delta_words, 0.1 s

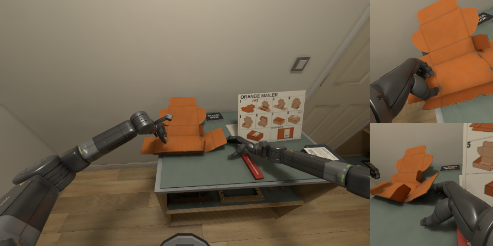R 235 552 433, -78 63 2, -9 -14 99, 84, tips 15 -3 124, 21 96 126, 4 96 125, -13 97 122, -27 97 106. L -110 496 458, 28 96 -4, 15 -9 -98, 36, tips 15 -21 124, 21 -72 126, 4 -72 126, -13 -73 122, -27 -74 109. Base. Head 0 38. Camera 1397, 0 65 76, 100 0 0

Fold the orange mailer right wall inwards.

R right 0 tipaway 0t500500500i500500500m500500500r500500500 L left 22 down 8 away 22 tipnear 4 ccw 5 tipright 6 open 1t500500500i500500500m500500500r500500500l500500500 B500500500 E500500
